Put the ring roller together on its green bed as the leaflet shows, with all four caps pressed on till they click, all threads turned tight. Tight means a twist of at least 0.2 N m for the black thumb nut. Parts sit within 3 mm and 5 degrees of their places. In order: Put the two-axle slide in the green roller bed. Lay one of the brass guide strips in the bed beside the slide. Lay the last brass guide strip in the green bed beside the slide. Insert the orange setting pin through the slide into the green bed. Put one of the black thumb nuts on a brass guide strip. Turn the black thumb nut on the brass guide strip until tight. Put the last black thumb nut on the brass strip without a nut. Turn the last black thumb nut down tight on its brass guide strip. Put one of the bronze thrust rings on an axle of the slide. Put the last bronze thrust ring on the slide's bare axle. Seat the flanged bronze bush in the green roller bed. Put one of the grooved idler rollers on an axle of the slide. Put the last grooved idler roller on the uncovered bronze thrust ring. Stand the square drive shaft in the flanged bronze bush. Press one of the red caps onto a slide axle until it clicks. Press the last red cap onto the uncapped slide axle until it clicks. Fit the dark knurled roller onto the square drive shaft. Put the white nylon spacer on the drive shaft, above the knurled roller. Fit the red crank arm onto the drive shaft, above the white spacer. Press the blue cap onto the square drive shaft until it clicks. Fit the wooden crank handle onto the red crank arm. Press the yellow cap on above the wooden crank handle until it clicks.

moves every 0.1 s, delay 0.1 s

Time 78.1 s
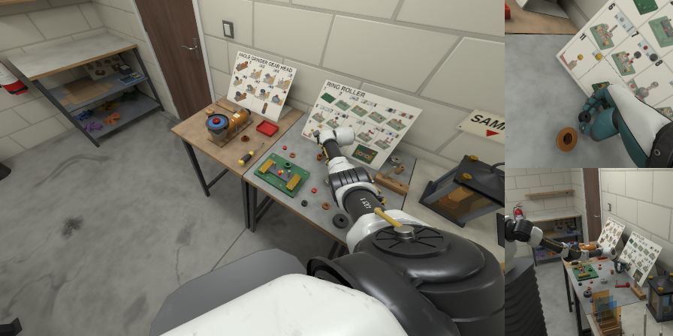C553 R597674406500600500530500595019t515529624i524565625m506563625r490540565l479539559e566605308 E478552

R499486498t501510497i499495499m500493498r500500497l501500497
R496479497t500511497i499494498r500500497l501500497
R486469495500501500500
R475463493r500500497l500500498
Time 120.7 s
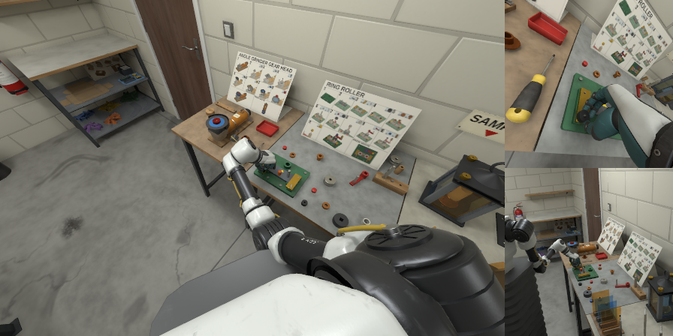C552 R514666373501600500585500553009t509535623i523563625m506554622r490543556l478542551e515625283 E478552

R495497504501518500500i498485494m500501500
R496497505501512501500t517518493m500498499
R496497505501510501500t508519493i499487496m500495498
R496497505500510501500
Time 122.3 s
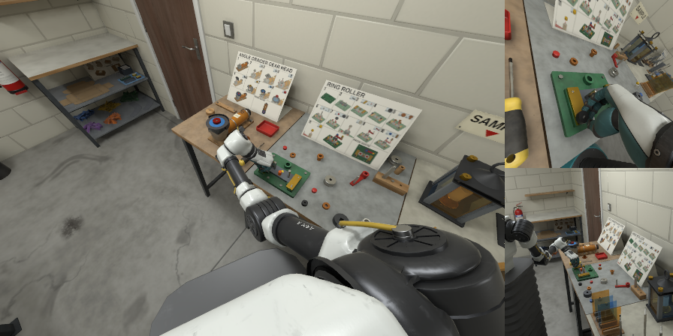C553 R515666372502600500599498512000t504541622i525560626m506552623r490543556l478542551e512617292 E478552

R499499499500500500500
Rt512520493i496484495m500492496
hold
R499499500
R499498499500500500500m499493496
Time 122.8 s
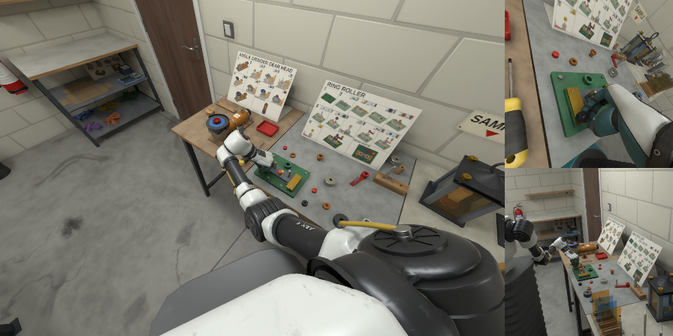C553 R515666372502600500599498512000t505541622i524560626m506552624r490543556l478542551e512618292 E478552

Rt512520492i497484494m499492496
Rt512519491m499493496
Rm500492496
hold
R498498501t511516493i497486495m500495497l500500501
R496498504500499502500t510504498i498494497m500504500r500498504l501499503
R495498506500488503500t509488502i499505499m500515502r500496505l501498507
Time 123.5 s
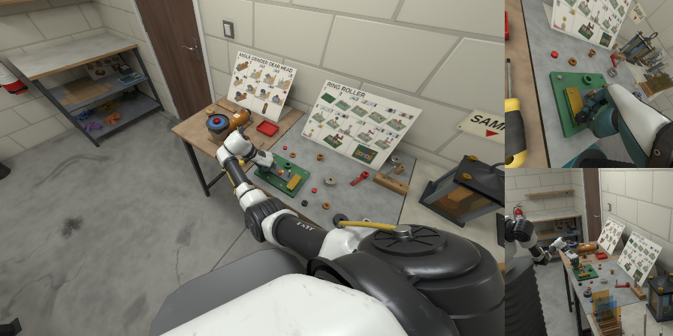C553 R515666372503600500599497512000t505541621i525559626m506552623r490543556l478542551e512617292 E478552

R496498506500467503500t509482502i499509499m500519503r500498508l500498505
R496498505500449502500t510482503i500509500
R499499501500441500500t511489502i499506500l500500502
R501499498500440499500t504497501i499501500m500501500r500500502
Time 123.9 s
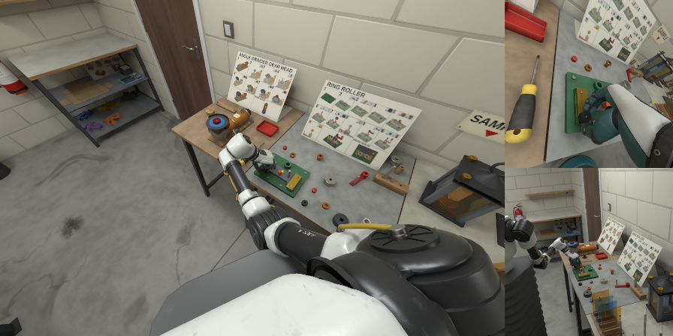C553 R513666374499600500583501556032t514523623i524569625m506570626r490540564l478539557e517626281 E478552

R501499497500440500500t500502500m500499499l501500502
R500499498500441500500
R500498499501442500500
R500498499501441501500t499501500l500500501
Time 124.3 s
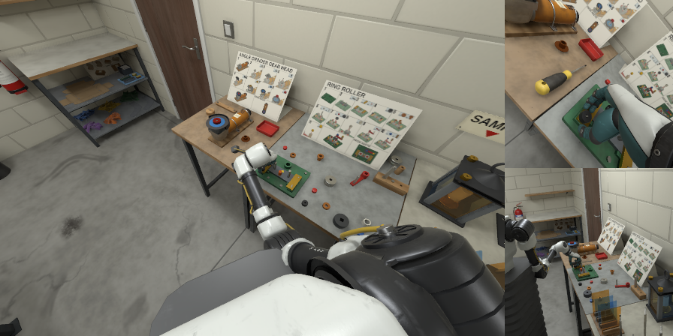C553 R514666374501600499516501599031t516523624i523569625m506569625r490540566l479539559e530632273 E478552

R499498499500441501500t499502500m500499500
R498498499500446501500
R498498499500454501500
R499498499500466501500
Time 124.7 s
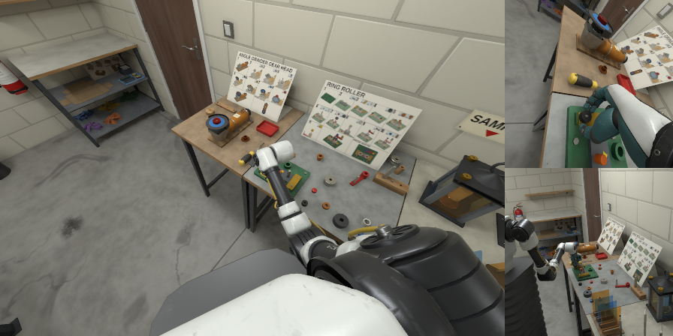C553 R513666373501600500444501583029t515525624i523569625m506569625r490540566l478539560e545631279 E478552

R499498499500482501500
hold
R499498498
hold
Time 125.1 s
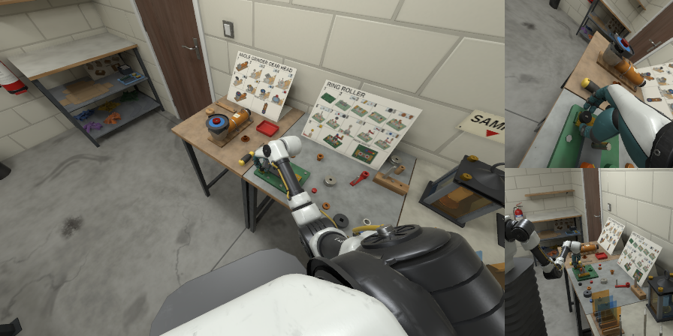C553 R513666373500600500427500568029t515525624i523569625m506569625r490540566l478539560e548629282 E478552

Rt500502500i500497500m500497500
Rt500503501i500495500m500495500
Ri500495500
Rt500504500i500495500m500495500
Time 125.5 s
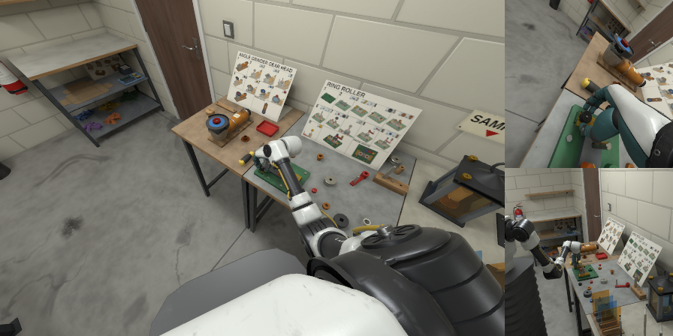C553 R513666373500600500427500568023t515527624i523565625m506565625r490540566l478539560e548629282 E478552

Rt500505500i500499500m499500500
Rt500504499i500498499m500499499
Rt501513496i499494498m500494497r500500498l501500498
Rt502521493i498489497m500490496r500500497
Rt503523491i498488496m499488495r500500497l501500497
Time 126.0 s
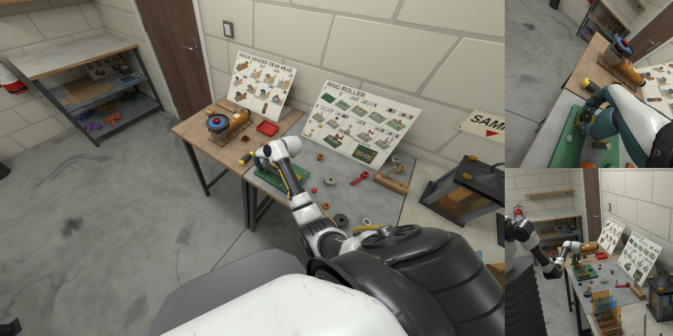C553 R513666373500600500427500568018t515530624i524563625m506564625r490540564l479539558e548629282 E478552

R499498499500509500500t503523492i498488496r500500497
R500498500500520500500i498488496r500500497l501500498
R500498500501527500500r500500497l500500498
R500498500501530499500t506523492r500500497l500500498
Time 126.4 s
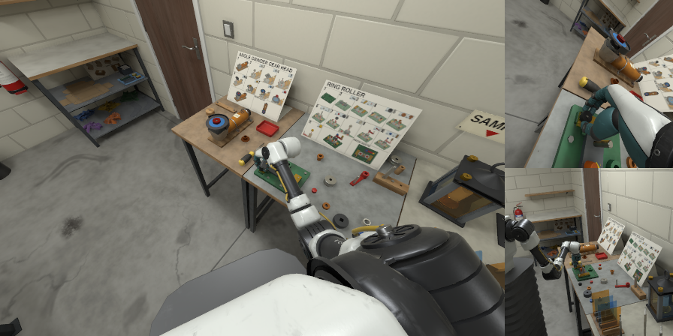C553 R513666373500600499439500579017t512530624i524563625m505563625r490540561l479539556e545631278 E478552

R500498499500530499500
R500498500500530500500t508523492i498488496r500501497l500501498
R500498500500529500500
R500498499500529499500
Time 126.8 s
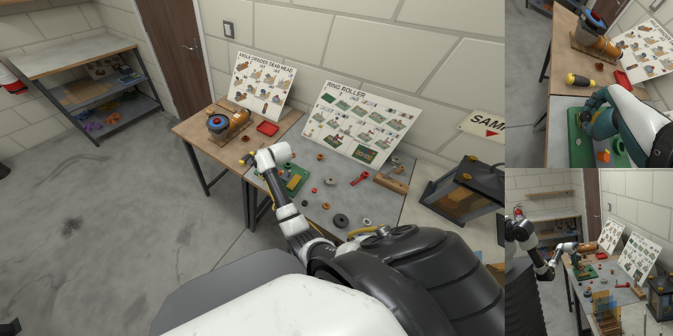C553 R513666373499600500476500597016t510531624i524561625m505563625r490540558l478540553e536633274 E478552

R500498499500523499500t511523492m500489496r500501499l500501498
R500498499500516499500
R499498499500511499500t514522492i497488495r500501499l500501499
R499498499500510499500
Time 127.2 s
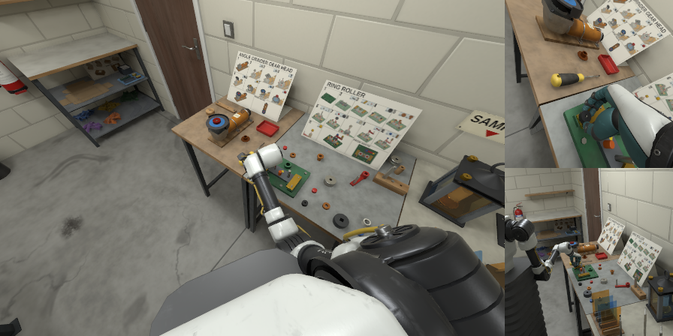C553 R514666373500600500504500600015t509532623i525562625m506561624r490541557l478541551e530632273 E478552

R499498499500510500500t515523492i497487496m500492497r499502499
R498498499500510500500
R498498499500515500500
R498498499500522500500t516523492i496486495
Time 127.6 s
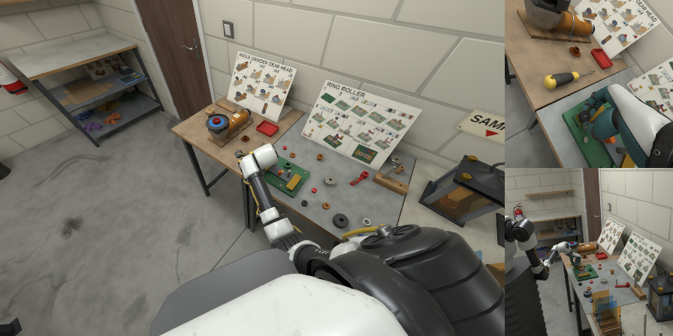C553 R514666374500600500518500598014t509532623i525562625m506560624r490543556l478542551e527632273 E478552

R498498499500522500500
R496498499500516500500t517522492i497484494m500497498
R495498500500512500500
R495498500500510500500
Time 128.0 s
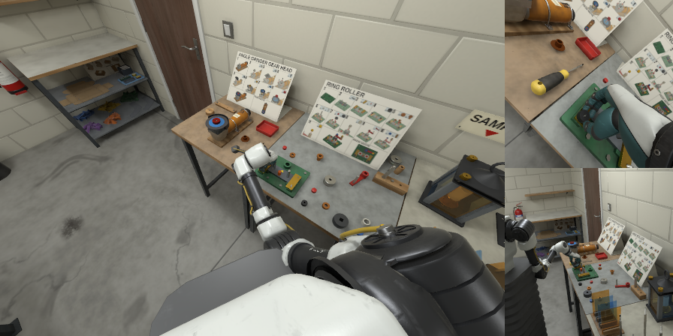C553 R514666373501600500542500591011t509534623i524563626m506557623r490543556l478542551e522630274 E478552

R495498500500510501500
R495498501500510501500
R495498501500516501500i496483493m500498500
R495498501500523500500
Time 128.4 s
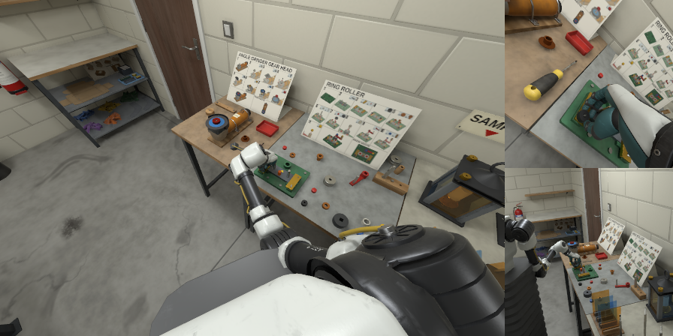C552 R514666373501600500554500584009t509535623i524563625m506556622r490543556l478542551e520629276 E478552

R494498502500528500500t508521493i498486496m500495499
R493497503501529501500
R494497503501526501500
R495497502500520501500t512518494i498484496m500494498
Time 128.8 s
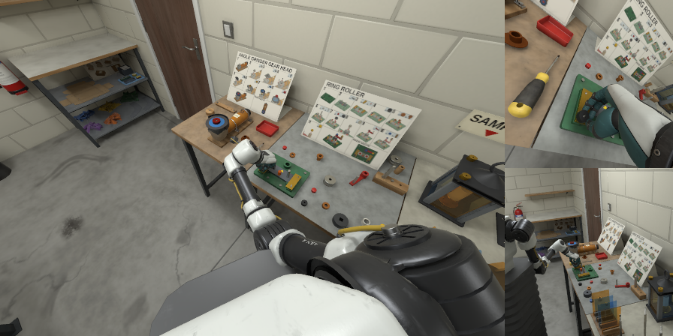C552 R514666373501600500581499559003t504540621i524562626m506554623r490543556l478542551e515625282 E478552

R495498502500513500500
hold
Rt511509497i497485495m499490496
hold
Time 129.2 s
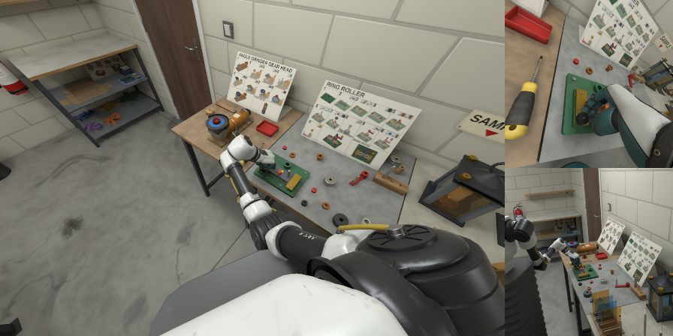C552 R514665373501600501589498545000t505550618i525559626m506557625r490543556l478542551e514623285 E478552

Rt512509498
R499499500500500500500i496485494m500487494
hold
Rt511510496i495485494
Rt511511496
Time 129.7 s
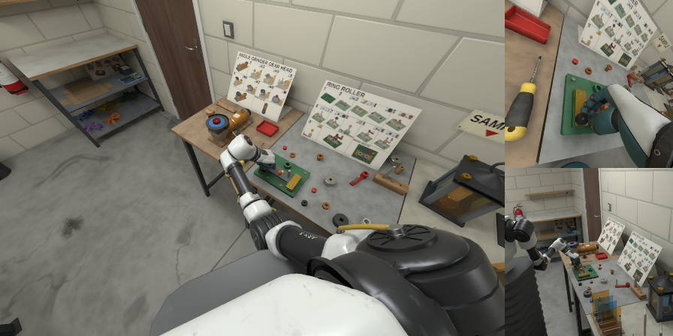C553 R515665373502600501590498545000t506550619i526557626m507555625r490543556l478542551e514623285 E478552

R497500500t511511496i496485494m498489494
R499499499500500500500
Rt512510496
Rt511509496m498488494
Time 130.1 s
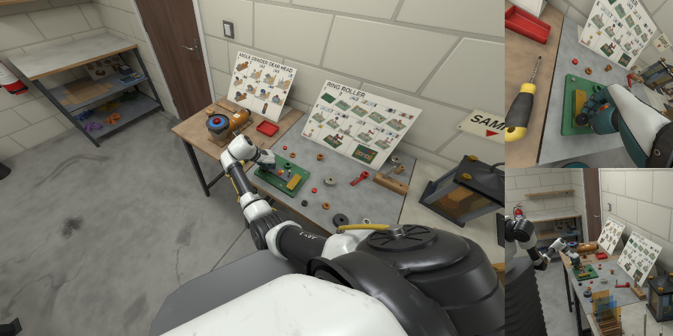C553 R515665373502600501590498544000t507552618i525556626m508557626r490543556l478542551e515623285 E478552

Rt510507496i496487495
hold
R497499498499494502500t510506496i496488495m498488494
R495500498499477503500t509497500i498495497m498495497r500499502l500499501
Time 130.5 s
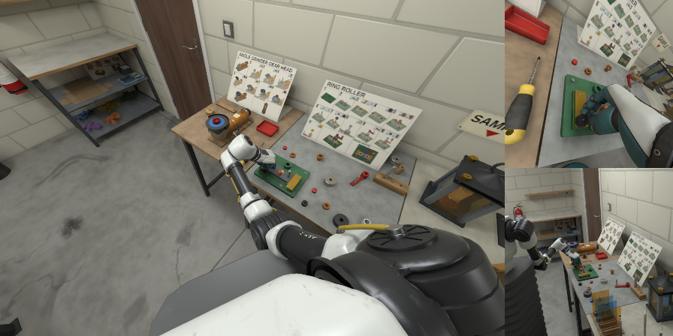C553 R515665373502600501590498544000t507552617i525554625m508557626r490543556l478542551e515623284 E478552

R492501498499460502500t507481504i499506500m499507500r500498506l501498505
R491501498499449501500t506472505i501513500m499514501r501496507l500499505
R492501499500444501500t506469507i501512500m500513501r500499507l501499504
R493502499500442501500t509471507i499509500r500500504l500500502
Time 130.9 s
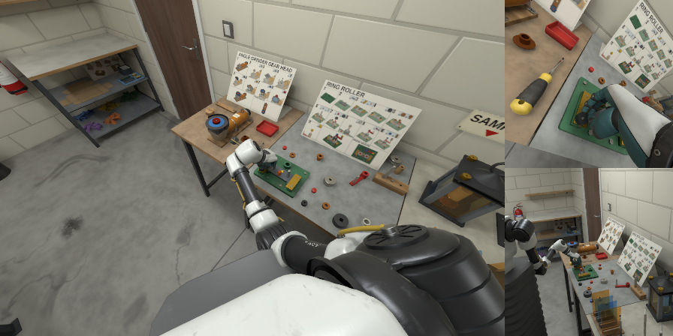C552 R513665374500600500546500589019t509533620i525566625m507569627r490540563l478540556e521630276 E478552

R497504499500441500500t511480505i499503500m500502500r500500502l500500502
R500500500500441500500t504497501i499500500m500500499r500500502l500500502
R501499499500442501500t499506500m500499499r500500501
R500499498500441501500t497508500
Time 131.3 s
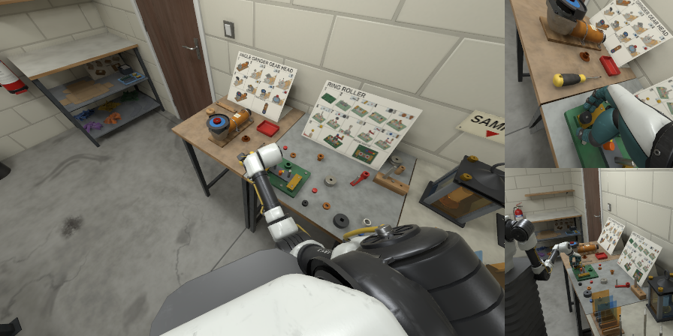C553 R514666374501600499478501598037t518517624i524569625m506570626r490540566l478540558e539632275 E478552

R499498498500442501500m500499499
R499498499500447501500l501499501
R499497499500455501500t500502500
R499497499500469501500
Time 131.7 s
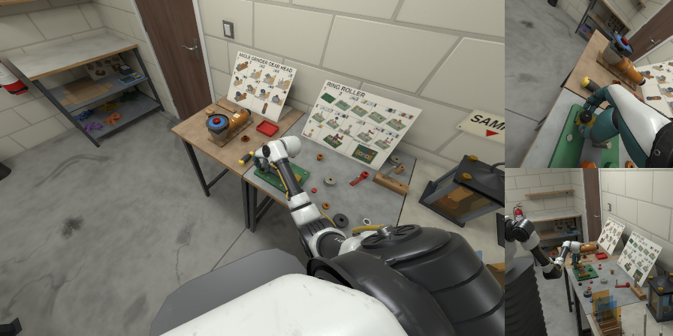C553 R513666373501600500418501557030t515523624i524569625m507568625r490540566l479539559e550627286 E478552

R499497499500485501500
hold
hold
hold
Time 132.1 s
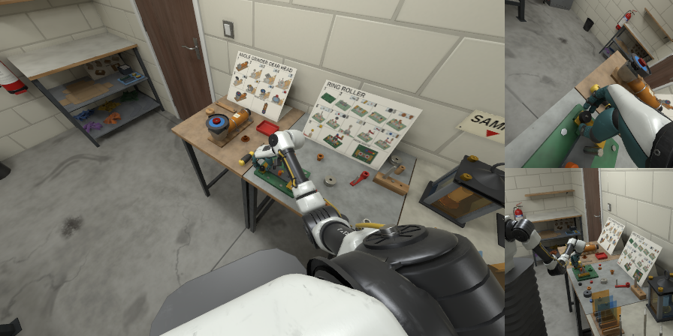C553 R513666373501600500408501539029t515525624i524569625m506568625r490540566l479539560e551626289 E478552

Rt500504500i500495500m500496500
R500499499
Rt500504500i500494500m500496500
Rt500504500i500494500m500496500
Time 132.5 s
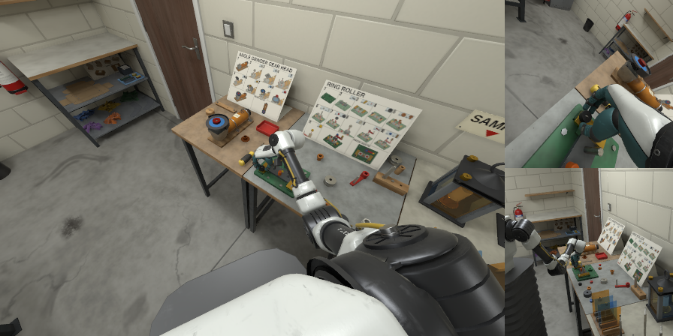C553 R513666373500600500408500539022t515528624i524565626m507565625r490540566l479539560e551625289 E478552

Rt500503499i499497499m500499500
Rt501512497i499494498m499495498r500500498l500501498
Rt502521493i498490496m499491496r500500497
Rt502523492i498488496m499490496r500500497l501500497
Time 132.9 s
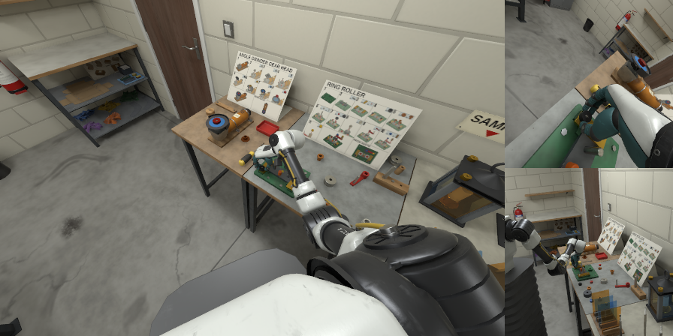C553 R513666373500600500408500539018t516530624i524564626m506564625r490540564l479540558e551625289 E478552

R499498499500502500500t502523492i498487496m500489496r500500497l501500498
R499498499500511500500r500500497l501500498
R499498499501521500500t501522492m500490496r500500497l500500498
R499498499501527500500r500500497l500500498
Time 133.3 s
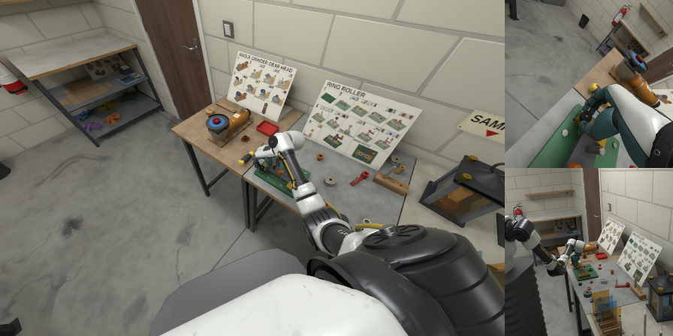C553 R513666373500600500417500556017t513531624i524562625m506563625r490540560l479540555e551627286 E478552

R500498499501529500500
R500498500500530500500t506522492r500501497l500501498
R500498500500530500500
R500498501500530499500t511522493m500488495l500501498
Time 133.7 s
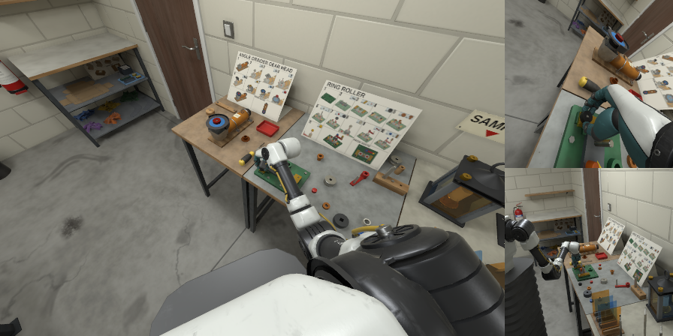C553 R513666373499600499442500581016t508532623i525561625m506564625r490541558l479540553e546631279 E478552

R501498501501529499500
R501498500501523499500t514522493m499487495r499501499l500501499
R499498498500515500500t514522492i497488495m499491496
R499498498500511499500
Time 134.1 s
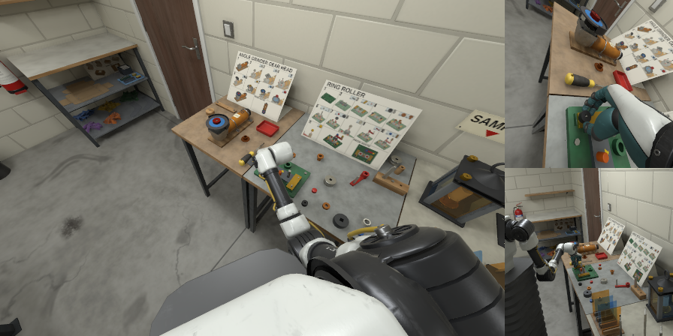C553 R514666373499600500470500595015t508532623i525562625m506561624r490541557l478542551e539633274 E478552

R498498498500510499500t515521492i496486495r500502499
R498498498500510500500
R497498498500510500500t516521492
R496498498500510500500t516521492i497484494m500495498
